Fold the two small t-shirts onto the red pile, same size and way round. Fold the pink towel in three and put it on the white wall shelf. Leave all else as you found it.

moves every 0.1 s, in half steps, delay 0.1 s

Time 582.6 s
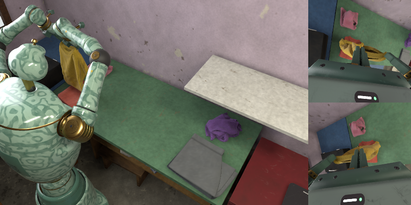C546 R392724572504587550580527447003e441686493 L370726588541588523580476445002e287715563

R500496500 L502496499
R503488501504500499500 L504488501504500499500
R508478504505498496500 L508478504507502496500
R513464506506496494500 L512464505509504495500
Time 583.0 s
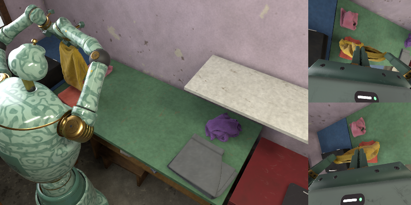C546 R392723572504586551580527447003e441685493 L370725588542588524580477445002e288715563

R518454509510496491500 L515454508511504494500
R520452508511496490500 L518452509513504494500
R518452509511496490500 L518452509515504493500
R516452512509496489500 L518450509514504491500
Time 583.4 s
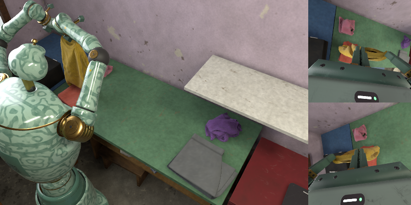C546 R396714574508582556583526451003e440681491 L374716590546584529577478441002e291712563

R518452511509496489500 L516450510512504492500
R518452511511496490500 L516452510513504494500
R518452511511496490500 L518452511513504494500
R516456510510494491500 L518454509513504494500
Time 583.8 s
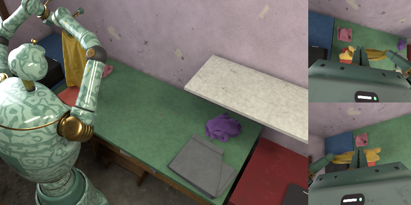C546 R400704577512577563587522456003e439678488 L377706593552578535574480436002e294708564

R513462506508496493500 L511462507511502494500
R510470505507498496500 L508472504509502495500
R506480504505498496500 L507480502505502496500
R503490501
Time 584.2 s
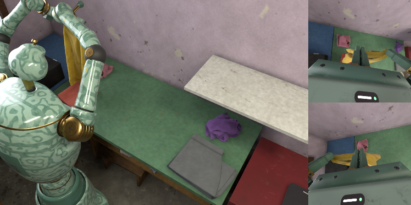C546 R403696579514572568589520460003e438675487 L381697595555573540572482433002e297705564

L500496500502500499500
hold
hold
hold
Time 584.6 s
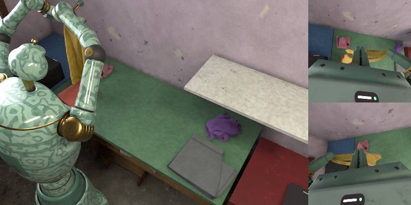C546 R403695579515571569590520460003e438675487 L381696595556572541572482433002e297704564

hold
hold
hold
hold
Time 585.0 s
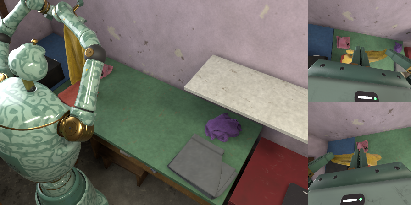C546 R403695579515571569590520460003e438675487 L381696595556572541572482433002e297705564

hold
hold
hold
hold
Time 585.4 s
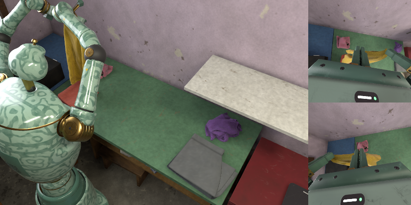C546 R403695579515571569590520460003e438675487 L381696595556572541572482433002e297705564

hold
hold
hold
hold
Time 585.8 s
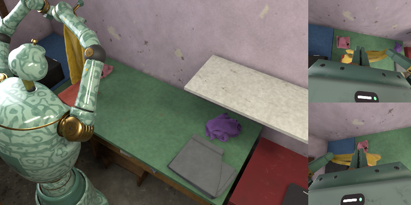C546 R403695579515571569590520460003e438675487 L381696595556572541572482433002e297705564

hold
hold
hold
hold
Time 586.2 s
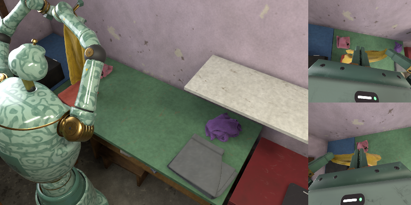C546 R403695579515571569590520460003e438675487 L381696595556572541572482433002e297705564

hold
B500499500
B501491499
B502476497
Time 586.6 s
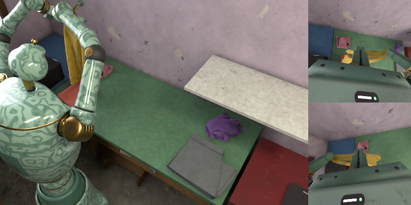C546 R403695579515571569590520460003e438675486 L381696595556572541572482433002e297705564

R509498495500500500500 B502462495
R514496491 L514496491 B503452493
B504446493
B504445494
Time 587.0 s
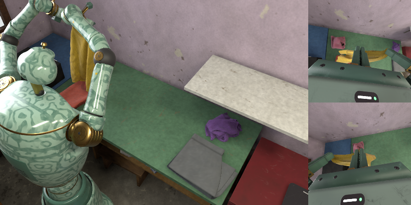C546 R419695572516571568589519459003e452675478 L397696587557572540571482431002e312705558

B503450494
B502459494
B502472496
B501487498
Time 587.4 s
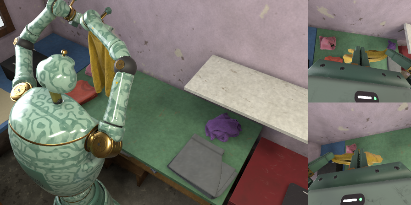C546 R441695560517571568588520457003e472675466 L420696576557572539569483430002e334704548

hold
hold
hold
hold
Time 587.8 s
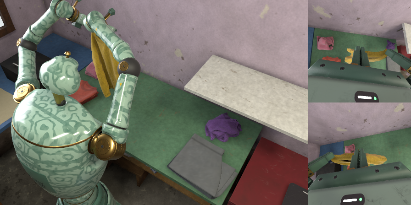C546 R443695559517571568588519457003e475675464 L422696575558572539569482430002e337704547

hold
hold
hold
hold
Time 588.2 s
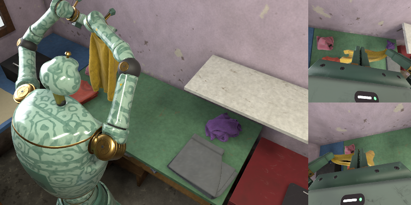C546 R444695558517571568588519457003e475675464 L422696575558572539569482430002e337704547

hold
hold
hold
hold
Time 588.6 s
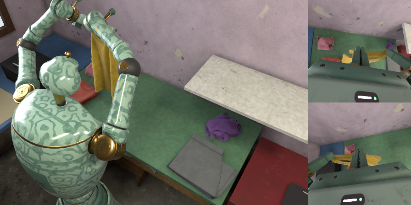C546 R444695558517571568588519457003e475675464 L422696574558572539569482430002e337704547

hold
hold
hold
hold
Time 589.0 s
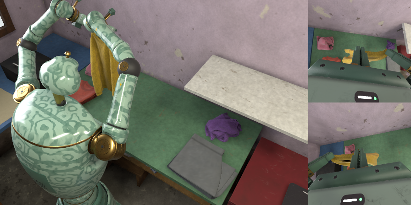C546 R444695558517571568588519457003e475675464 L422696574558572539569482430002e337704547

hold
R511500501 L511500501
R525504505502500499500 L525502505502500499500
R541506510503500497500 L539506509504500499500
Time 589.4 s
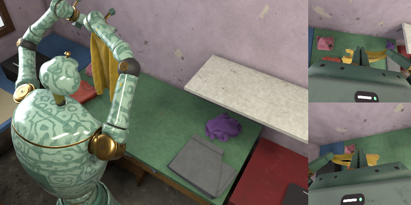C546 R444695558517571568588519457003e476675464 L423696575558572539569482430002e338704547

R550506511503498497500 L550508511503500497500
R552508512503498497500 L552506512503498497500
R552508512505500496500 L550506513505498496500
R552508512 L550506511505500496500
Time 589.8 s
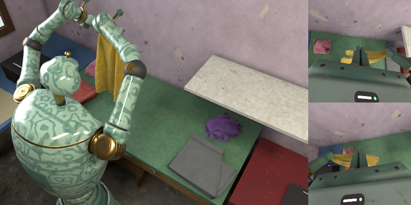C546 R455696561518569570589519458003e482677464 L433698577559570541569483430002e345705549

R552508512504500499500 L550506511505500496500
R552506512505498496500 L552506512
R552506512 L552506512503498497500
R552506512503500497500 L552506511505498496500
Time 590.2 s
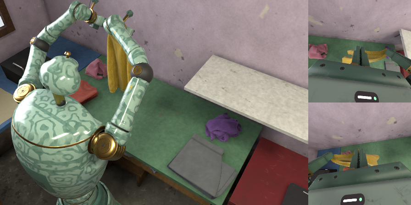C546 R466698565519567572590518459003e489681463 L445700581560568543569483430002e354705550

R552508511505500496500 L550506511505500496500
R552508512 L550508511505500496500
R552506512503500497500 L550506511
R552506512505500496500 L550506513503500497500
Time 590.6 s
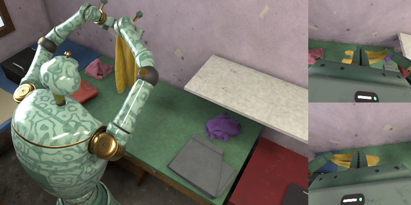C546 R478700568520564574590518460003e494684462 L456702583561565545569484430002e364706549

R552506511505498496500 L550506513505500496500
R552508511 L550506511505498496500
R552506512503500497500 L552506511505498496500
R550506513505500496500 L550506511505500496500
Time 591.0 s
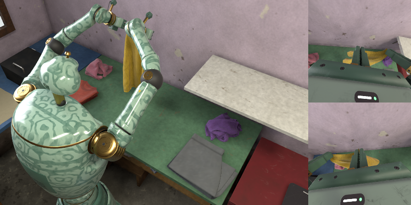C546 R490702571521562576591517461003e498688462 L468703587562562547569485429002e374707548

R550508513505500496500 L548506512505500496500
R552506512 L550506511505498496500
R552506512503500497500 L552506511
R552506511505498496500 L552504512503500497500
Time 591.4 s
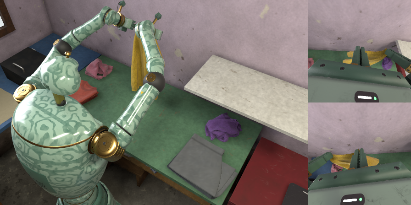C546 R501704574522560577591516462003e500692463 L479705590563560550569485429002e384707545

R552508511505498496500 L550504511505500496500
R545506510 L544504511505498496500
R539504510504500499500 L537502509505498496500
R530500507 L527500506
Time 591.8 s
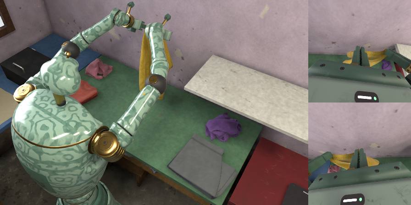C546 R513706577522557579592515463003e501696464 L491707592564557551569486429002e395707540

R520502502501500497500 L520500504
R509500501501500497500 L509498501502500499500
R502498499
L497498499
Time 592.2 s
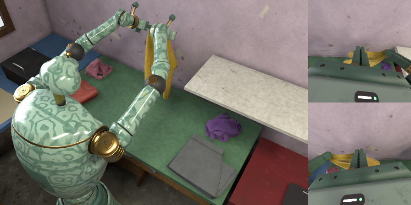C546 R518707579522555580592515464003e501698465 L496708594564556552569486429002e401706536

hold
hold
hold
hold
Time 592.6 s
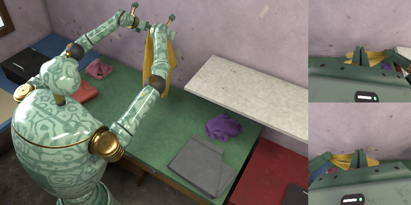C546 R518707579523555580592515464003e501698465 L495708594564556552569486429002e400706536

hold
hold
hold
hold
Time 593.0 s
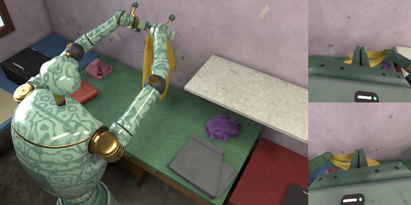C546 R518706579523555580592515464003e501698465 L495708594564556552569486429002e400706536

hold
hold
hold
hold
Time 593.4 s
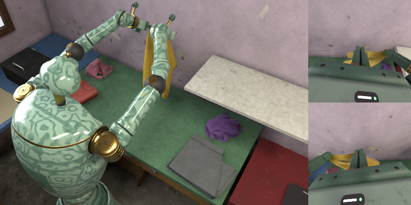C546 R518706579523555580592515464003e501698465 L495708594564556552569486429002e400706536

hold
hold
hold
hold
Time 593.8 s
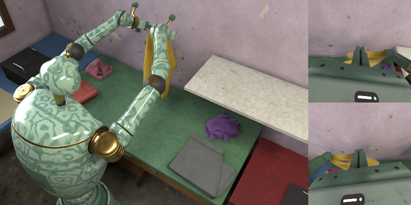C546 R518706579523555580592515464003e501698465 L495708594564556552569486429002e400706536

hold
hold
hold
hold
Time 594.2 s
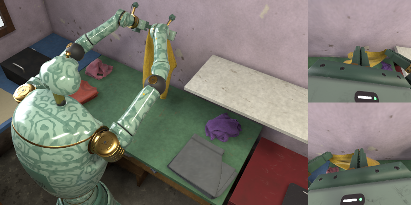C546 R518707579523555580592515464003e501698465 L495708594564556552569486429002e400706536

hold
hold
hold
hold
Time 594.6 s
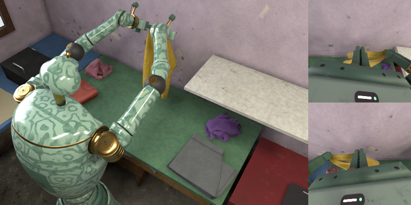C546 R518707579523555580592515464003e501698465 L495708594564556552569486429002e400706536

hold
hold
hold
hold
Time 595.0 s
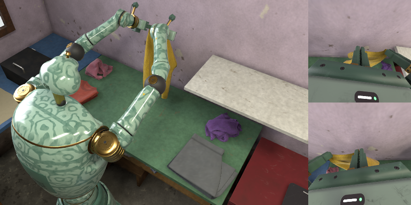C546 R518707579523555580592515464003e501698465 L495708594564556552569486429002e400706536

hold
hold
hold
R492506490498500501500 L492506490498500501500
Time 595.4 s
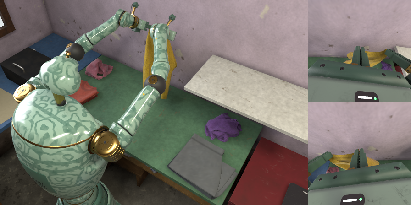C546 R518707579523555580592515464003e501698465 L495708594564556552569486429002e400706536

R484516478497500503500 L484516478497500503500
R476526466495500504500 L475528468495500504500e457514531
R472534459493500504500 L470536459493500504500
R469538455492500507500 L469540457492500507500
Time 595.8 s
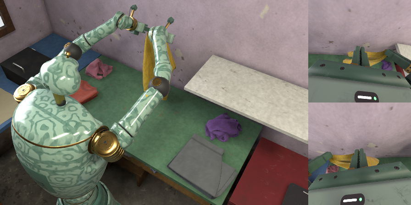C546 R515710575522558579592515463003e506697461 L493711590564558551570486430002e395708540

R467540456492500507500 L469540457492500507500
R469540455491500505500 L471542455491500505500
R469540455491500505500 L469542457491502505500
R469540457492498507500 L470542459492502507500
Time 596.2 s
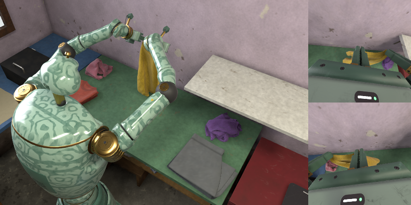C546 R508719565520563575591517462003e513698454 L486720580561563548571484431002e386712545

R470542459492498507500 L472544459492500507500
R472544459491500505500 L472544459491500505500
R472544459491500505500 L472544459491500505500
R470544459491500505500 L472544459494500506500
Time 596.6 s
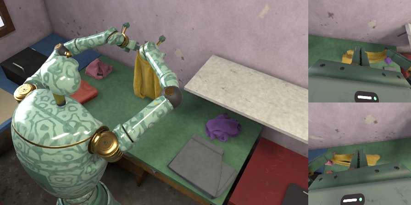C546 R502728556517568572590518461003e518699448 L480730571559568544571483432002e379716548

R472544461493500504500 L472544461494500506500
R472544461493500504500 L472546461491500505500
R472546461491500505500 L473546462491500505500
R472546461491498505500 L473548462494500506500
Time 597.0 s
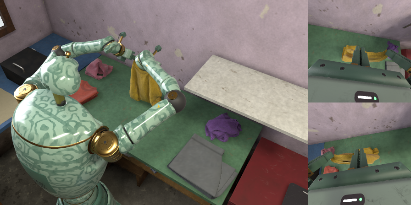C546 R496738547515572568590519460003e521701445 L474740562556572540572482433002e374721550

R472546461494500506500 L474548460494500506500
R472546461494500506500 L474546460493500504500
R472546461493500504500 L473546462493500504500
R472548461491500505500e506510494 L473548462491502505500
